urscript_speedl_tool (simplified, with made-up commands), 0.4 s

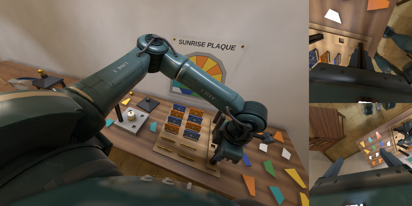R 452 126 -8, 0 100 0, -78 0 63, 110. L 229 426 189, -1 100 0, -39 0 -92, 16. Base. Head 39 42. Camera 518, 0 68 74, 100 0 0

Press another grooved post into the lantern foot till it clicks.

right: speedl(in_tool([0.000, 0.000, 0.000, 0.00, 0.00, 0.00]), a=5)
right: rq_move(0)
left: speedl(in_tool([-0.103, -0.024, -0.113, 0.00, 0.00, 0.00]), a=5)
left: rq_move(255)
set_base([0.000, 0.000, 0.000])
set_head([0.00, 0.00])
